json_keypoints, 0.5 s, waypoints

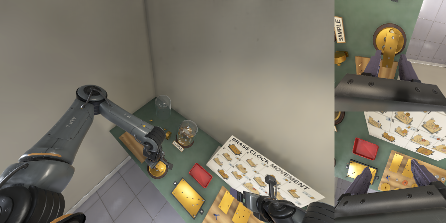R 404 -248 261, 24 9 -97, 35 -94 0, 94. L 313 172 170, -1 -2 -100, -98 17 1, 43. Base. Camera 221 40 880, 49 32 -81, 55 -84 0
{"right": {"points": [375.1, -259.0, 377.0, 384.6, -194.6, 261.2, 424.1, -301.5, 261.1]}, "left": {"points": [313.8, 174.3, 290.1, 281.6, 177.5, 170.3, 343.8, 166.5, 169.9]}, "base": [0.0, 0.0, 0.000]}

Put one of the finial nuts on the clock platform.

{"right": {"points": [375.1, -258.9, 376.9, 384.6, -194.5, 261.1, 424.1, -301.5, 260.9]}, "left": {"points": [473.1, 244.0, 279.6, 448.6, 235.9, 159.7, 497.6, 250.4, 159.6]}}
